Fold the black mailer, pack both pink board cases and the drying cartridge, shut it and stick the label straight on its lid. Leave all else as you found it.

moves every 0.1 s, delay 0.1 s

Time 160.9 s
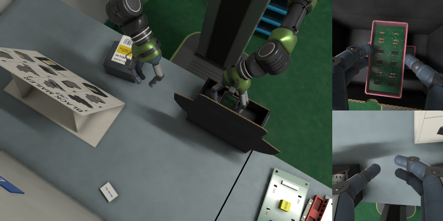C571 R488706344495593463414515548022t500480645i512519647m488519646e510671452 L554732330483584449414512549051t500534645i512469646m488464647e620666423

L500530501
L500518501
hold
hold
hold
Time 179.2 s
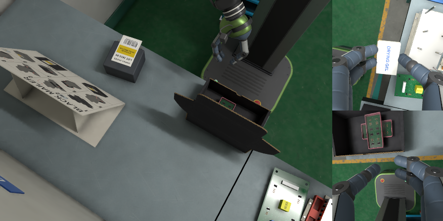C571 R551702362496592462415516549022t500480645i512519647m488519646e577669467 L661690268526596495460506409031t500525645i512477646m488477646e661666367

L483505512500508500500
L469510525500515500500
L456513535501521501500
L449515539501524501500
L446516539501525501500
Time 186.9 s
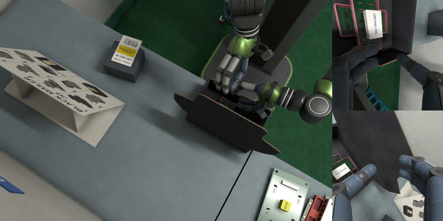C571 R545680326476562426439431461035t500473645i512526647m488526646e565670437 L564724337438575522440437549029t500524645i512477647m488478647e656670385

R489489472500482517500
R489490472500481517500
R490490474499482516500
R493492482499487511500
R496495491
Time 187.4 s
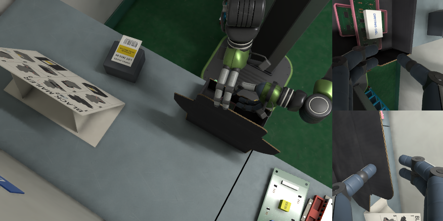C571 R541676315482557420467420450035t500473645i512526647m488526646e563667427 L564724337438575522440437549029t500524645i512477647m488478647e656670385

hold
R500499500
hold
hold
R502510501505501497500 L503513505
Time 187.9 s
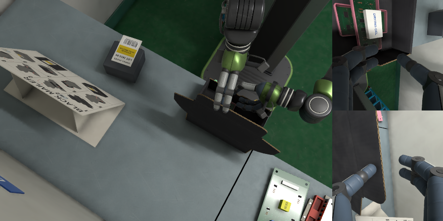C571 R540676314482557420469419450035t500473645i512526647m488526646e563667426 L564723337438575522440437549029t500524645i512477647m488478647e657670385

R502518502509501495500 L505523508500501500500
R502517502509501495500 L505523508
L503514505
hold
hold
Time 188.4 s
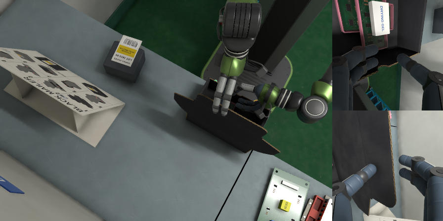C571 R541681314484564425465425443035t500473645i512526647m488526646e562666423 L565730339438575522440437549029t500524645i512477647m488478647e656670385

hold
hold
R501500501t500505500i500495500m500495500 L500499501
hold
Ri500495500
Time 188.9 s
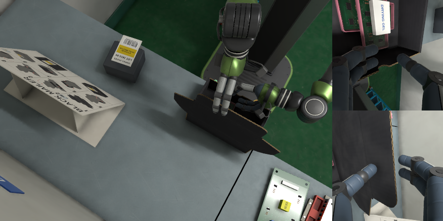C571 R541681314485565425465426443029t500476645i512523647m488523646e562666423 L565730339438575522440437549029t500524645i512477647m488478647e656670385

Rt500505500i500495500m500495500
Rt500505500i500495500m500495500
Ri500495500
Rt500505500i500495500m500495500
R500500501t500505500i500495500m500495500
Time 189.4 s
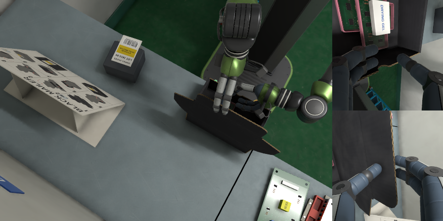C571 R541681314485565425465426443016t500483645i512516647m488516646e562666423 L565730339438575522440437549029t500524645i512477647m488478647e656670385

Ri500495500m500495500
Rt500499500i500497500m500495500
Rt500499500i500499499m500495500
Rm500495500
Rm500495500
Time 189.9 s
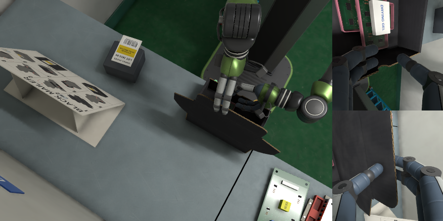C571 R541681314485565425465426443011t500484646i512514647m488510647e562666423 L565730339438575522440437549029t500524645i512477647m488478647e656670385

Rm500495500
Rt500511496i500491497m500493497
Rt500523489i500482492m500485491
Rt500531482i500475488m500478487
Rt500527483m500479487
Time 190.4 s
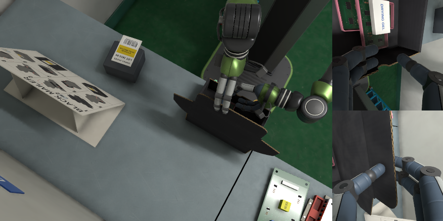C571 R541682314485565425465426443002t500489644i512511646m488505646e562666423 L565730339438575522440437549029t500524645i512477647m488478647e656670385

Rt500524486m500478487 Lm500499500
R500499501t500521488i500477488m500477486
Rt500521489
R501500502m500476486
hold
R501500502
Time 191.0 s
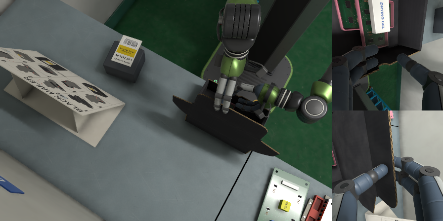C571 R541682314485565426464426443000t500492641i512510646m488506646e562666423 L565730339438575522440437549029t500524645i512477647m488478647e656670385

R500501502 Lm500498500
R500501502
R501502504498499501500
R503503507496499503500
R505504511492500505500
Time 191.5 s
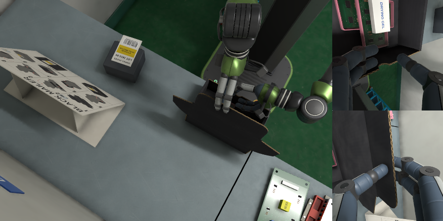C571 R542682315485564425465425443000t500492641i512510646m488505646e562666425 L565730339438575522440437549030t500524645i512477647m488477646e656670385

R508506514489500507500t500520490i500477488m500476485
R509510517486500509500
R511513519483500511500
R510518518482500512500m500475484
R509521516481500512500
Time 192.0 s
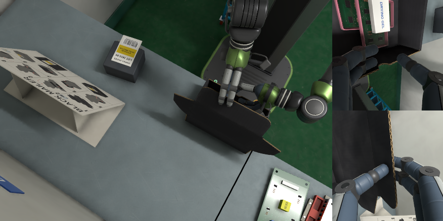C571 R545684320479549415473414457000t500493641i512510645m488506646e566670437 L565730339438575522440437549030t500524645i512477647m488476647e656670385

R507525513481500512500t500517492i500477488m500474484 Lm500500501
R507529513482500511500
R506532511484500510500 Lm500501500
R504533508485500509500t500518490i500480489m500474483
R502533503486500509500
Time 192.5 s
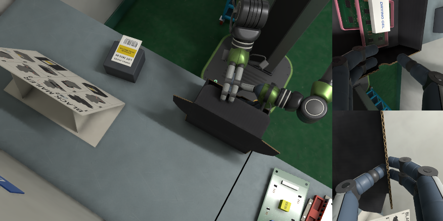C571 R547692324473522406488403480000t500492643i512506644m488506646e570671457 L565730339438575522440437549030t500524645i512477647m488476647e656670385

R499533499487500508500t500520489i500483491
R498528497490499506500 Lm500501500
hold
Rt500522487i500485492m500472484
R501509502501500500500
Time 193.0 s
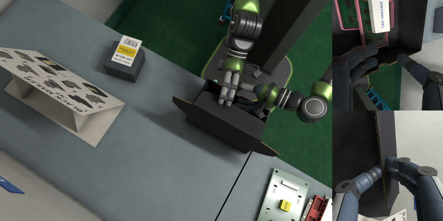C571 R546700323472504404497400497000t500490644i512505644m488508645e570670461 L565730339438576522440437549030t500524645i512477647m488477647e656670385

hold
Lm500501499
hold
R501505503t500517491i500489495m500478489 L500498500t500501500i500499500m500500499
R502498505505500496500t500506497i500496498m500492497 L499491500
R504489507508500494500t500499500i500501500m500501500 L499482499m500499500
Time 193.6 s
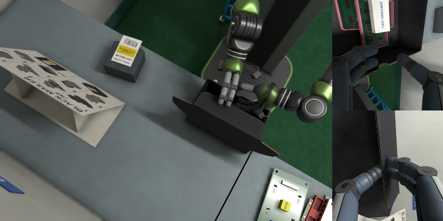C571 R546700323472503404499400497000t500490644i512505644m488508645e570671462 L565730339438575522440437549030t500524645i512477647m488477646e656670385

R503480505510500493500t500498500i500502500m500502500 L499477498499500500500
R502475503510499493500t500497500i500503500m500504500 L501477496497500500500
R499473498510499494500t500496500i500504500m500504500 L507481492494501500500
R497473496509499495500t500488501i500514501m500513501 L515486487490503501500
R499477501507500496500i500517502m500512501 L524490481485505501500
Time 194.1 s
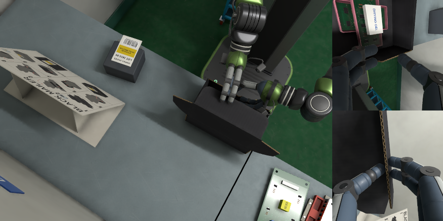C571 R547694325473516405491401486006t500487644i512510644m488511645e570671461 L565723338438576520440438551031t500525645i512476647m488477646e657670387

R501481511i500515502 L530492476481506502500
R503484522502500498500t500496500i500506501m500505500 L534493474479506502500
R502485530501500497500t500498500m500502500 L535492474478507502500
R495487534502500493500i500498500 L535492474477507501500
R485491536503501489500 L534492474477507501500
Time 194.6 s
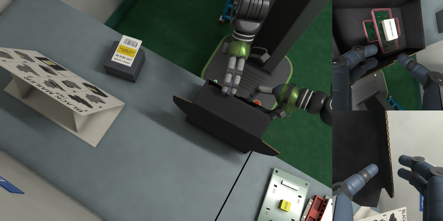C571 R547686330474524407486403479032t500475645i512525646m488523646e571670464 L578719327437578504447454571031t500525645i512476647m488477646e660671389

R477494536504501485500i500499500 L534493474477507501500
R473496535504501483500 L535493473477507501500
R472499529504500484500 L534493473477507501500
R472502521504500485500 L532492474478507501500
R467509512505500485500 L526492475479508501500
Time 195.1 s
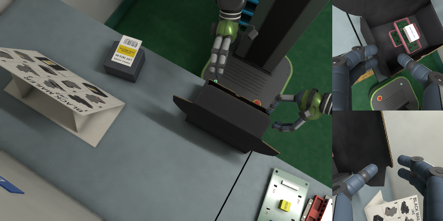C571 R539684343479534408468409474031t500475645i512524646m488523646e575670468 L591716316436575487455476586031t500525645i512476647m488477646e662671390

R459515506506500483500 L519492475480509501500
R450521501507499481500 L510492474481510500500
R445524498508499480500 L502492474481511500500
R445525496508499480500 L496491474481512499500
R450525495507500480500 L492490474481513499500
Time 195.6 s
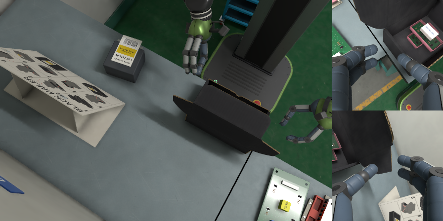C571 R522691345489545412448422466031t500475645i512524646m488523646e571671455 L598713305432569475467501594031t500525645i512476647m488477646e661670386

R461523492506500481500 L490490475481514499500
R472523489506500482500 L489490475481514499500
R482524483506501482500 L489489474480514499500
R488525480505502483500 L489490474481514499500
R493519484504502487500 L489490473481514499500
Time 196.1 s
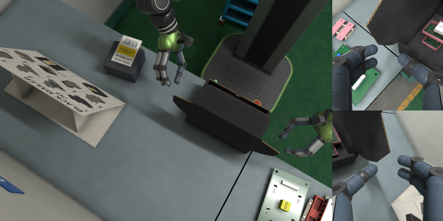C571 R506702340504555416428444460031t500475645i512524646m488523646e553668438 L593709293427562470487530594031t500525645i512476647m488477646e658669376

L490490475482513499500
L493493483486509499500
L497495492
L499497498497502500500
hold
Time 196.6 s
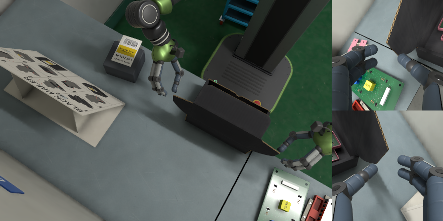C571 R505706337508556418422452459031t500475645i512524646m488523646e550667435 L590706285424557469500548588031t500525645i512476647m488477646e656667370

hold
L501500500
hold
R503499497501499499500 L497500502501500499500
R508499491503497498500 L490499505503502498500
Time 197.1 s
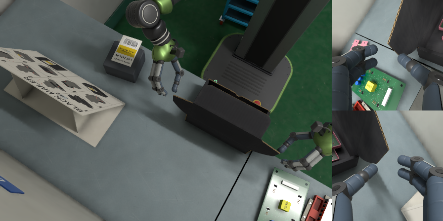C571 R505706337508557418422452459031t500475645i512524646m488523646e550667435 L590706285423557470501548588031t500525645i512476647m488477646e656667370

R514498485505495497500 L483499508505503497500
R517498481506494496500 L478499509506504497500
R516498483505495497500 L481499508505503497500
R511499490
R506499496501498499500 L495499504502501499500
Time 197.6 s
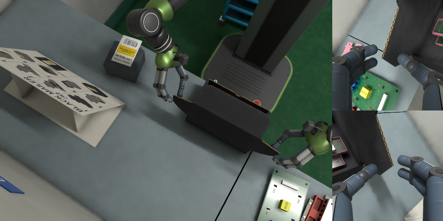C571 R510706331515561422423458452031t500475645i512524646m488523646e547665430 L584706287425561476506543590031t500525645i512476647m488477646e653666367

hold
hold
hold
Rt500503500i500496500m500497500 Lt500497500i500504500m500503500
R501500500500501500500t500504500m500496500 L500499501500499500500t500496500i500505500
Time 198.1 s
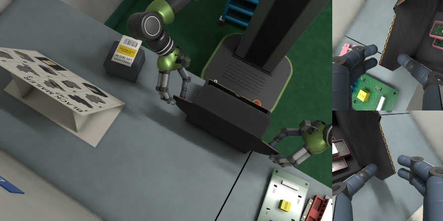C571 R511706330517561423424459450031t500475645i512524646m488523646e547665428 L582706288425562477507541591031t500525645i512476647m488477646e653666366

R502499501t500504500i500496500m500496500 Lt500496500i500505500m500504500
R503499501500502500500t500504500i500496500m500496500 L500499503500498500500t500496500i500505500m500504500
Rt500504500i500496500m500496500 Lt500496500i500505500
R502499501500502500500t500504500i500496500m500496500 L500499503t500496500i500505500m500504500
R502499501t500504500i500496500m500496500 L499499502499499500500t500496501i500505500m500504501
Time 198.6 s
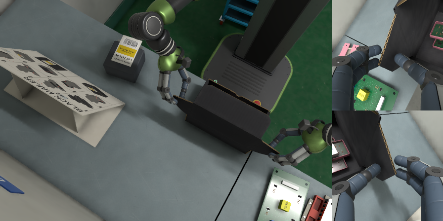C571 R512706330515562423423459452019t500482645i512518646m488518646e548665429 L582706289425562476505541591019t500518645i512484647m488482646e653666367

R503499501500502500500t500504500i500496500m500496500 L499499502499498500500t500496501i500505500
R504499502501505500500t500504500i500496500m500496500 L500499504500494500500t500495500i500505500m500504500
R504499504502509500500t500504500i500495500m500496500 L502499506501491499500t500494500i500505500m500505500
R505498506502512499500t500504500i500495500m500496500 L503499508502488499500t500494500i500505500m500505500
R507498507503514498500t500504500i500495500m500496500 L503498509503486498500t500497500i500505500m500505500
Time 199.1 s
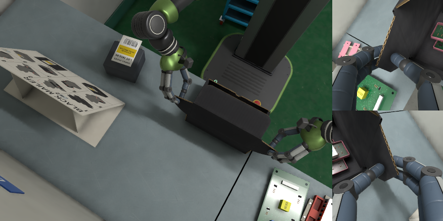C571 R513706330512562423420459455009t500487645i512513646m488513646e550666431 L582706289427562472501541591007t500513646i512490647m488487647e654667370

R509498508504515497500t500504500i500495500m500501500 L503499512505485498500t500494497i500505498m500505498
R511499509505516495500t500499500i500495500 L502499514507484498500t500482490i500513493m500514493
R513499508506517491500t500505498i500496498m500494498 L501499516511483499500t500472483i500520488m500523488
R515499508506517488500t500516492i500488494m500482493 L500498516514482500500t500471481i500522487m500525486
R515499507506517485500t500526485i500481489m500474488 L499498516516482502500t500473482i500521488
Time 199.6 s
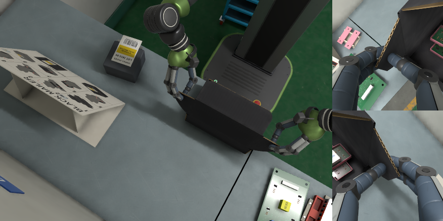C571 R516706333498568426409468473002t500491645i512507646m488513647e556669437 L583706294437568463480532593000t500508644i512494645m488489646e656669378

R516499506505517484500t500526483i500478488m500472486 L498499516516483503500t500474483
R516499504504517483500i500478488m500473486 L497499516516483505500t500475485
R516499503503517483500t500523485i500478487 L495499516516483506500m500523489
R516498502502518483500m500475487 L494499515516482506500
R516498501501519485500i500477487 L493499515514481506500i500522488m500520490
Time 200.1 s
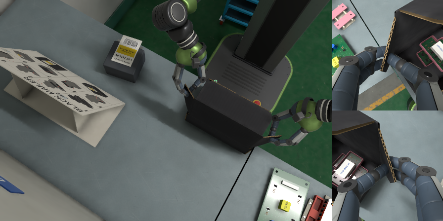C571 R521706336496573432401488492000t500494643i512506646m488509646e559670440 L582706299442573464459512590000t500507643i512494645m488492644e658670382

R516498500499520487500 L492499514511480507500
R516499498498522490500m500478488 L491499513508479507500
R516499497497522491500 L490499513506478507500
R517500497496522493500 L491500513504477507500t500474483m500517492
R517502500492522496500m500480490 L492503515500478508500
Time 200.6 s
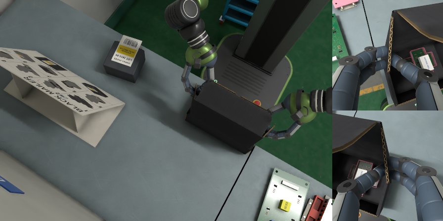C571 R527706335490574434402505522000t500493643i512507646m488507645e565671447 L580706304447574459434495575000t500507644i512494645m488494644e661671390

R518505503489521499500 L494505517495479510500
R518506506486519502500 L496507519492481511500
R518507507485517504500 L498508520489483512500
R517510510482513506500 L501511520486488513500
R515514513480508509500 L505515520483492513500
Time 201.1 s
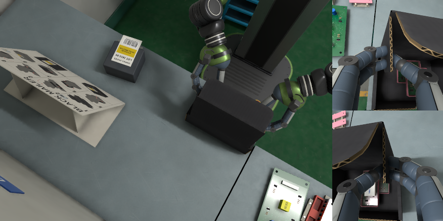C571 R532708336471565430413512547000t500493643i512507646m488507644e573671460 L577707309453565441416488553000t500508644i512493645m488494644e669670403

R513518516479504511500 L508518520481496513500
R512520517479501513500t500525484i500475486m500482491 L510520519479499512500t500473483i500524487m500515493
R510522517480499514500 L511522517478501511500
R508523516480498515500 L511524515477502510500
R506524515481498516500 L510525513476502509500
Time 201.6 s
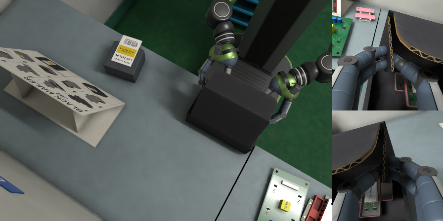C571 R537714341459539418415515550000t500493644i512507645m488506644e577669472 L580713316448539424415486551000t500508644i512493645m488494644e678668412

R505523514482498516500 L510524511477502508500
R503516510486499512500 L508517507483501506500
R501509506
hold
hold
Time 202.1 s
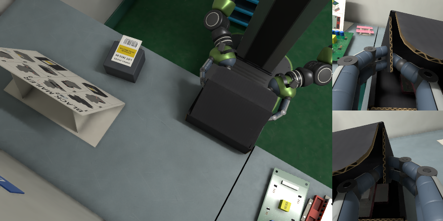C571 R539721346455513411412510546000t500493644i512507645m488507644e577669470 L583721320444513418417490555000t500508644i512493645m488494644e677669411

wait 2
Lt500485492i500512495m500508497
Lt500501500i500501500m500501500
L500500502t500501500i500499500m500499500
Lt500502500i500497500m500497500
Lt500503500i500496500m500496500
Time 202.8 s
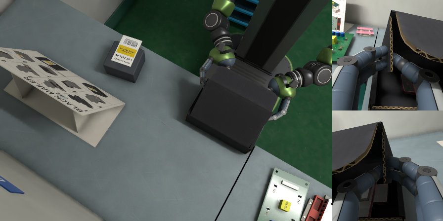C571 R539721346455512411412510546000t500493644i512507645m488507645e577669470 L583721320444512418417491555000t500510645i512492645m488493644e677669411

Lt500509500i500491500m500491501
Lt500517501i500481501m500479502
L500499500t500524500i500472500m500469501
Lt500527501i500472501m500461499
Lt500520500m500476499
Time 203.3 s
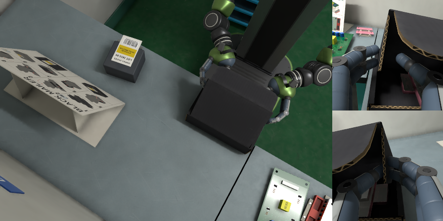C571 R539721346455512411412510546000t500493644i512506645m488507645e577669470 L583721320444512418417491556036t500526645i512474646m488473646e677669410

R501500500500500501500 Lm500492500
Lm500503501
hold
Rt500526484m500482492
hold
